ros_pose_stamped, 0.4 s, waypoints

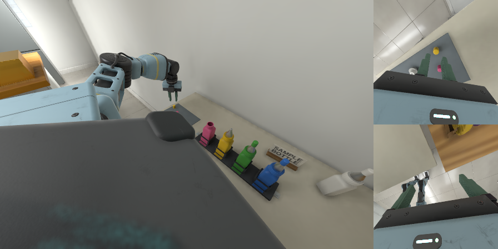R 352 -363 251, 0 -1 -100, 0 -100 1, 110. L 418 701 78, -1 1 -100, 81 -58 -1, 28. Base. Head 58 47. Camera 133 68 560, 36 59 -73, 85 -52 0
right_pose: {position: {x: 0.3522, y: -0.3629, z: 0.2509}, orientation: {x: 1.000, y: 0.000, z: 0.001, w: 0.003}}
right_gripper: {position: 0.1100}
left_pose: {position: {x: 0.4183, y: 0.7011, z: 0.0782}, orientation: {x: -0.889, y: -0.457, z: 0.001, w: 0.005}}
left_gripper: {position: 0.0278}
base: {forward: 0.0000, left: 0.0000, turn_left: 0.000}
head: {pan: 1.020, tilt: 0.812}

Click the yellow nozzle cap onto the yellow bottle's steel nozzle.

right_pose: {position: {x: 0.3522, y: -0.3630, z: 0.2511}, orientation: {x: 1.000, y: 0.000, z: 0.001, w: 0.003}}
left_pose: {position: {x: 0.4181, y: 0.7010, z: 0.0197}, orientation: {x: -0.890, y: -0.457, z: 0.002, w: 0.005}}
base: {forward: 0.0001, left: 0.0000, turn_left: 0.000}
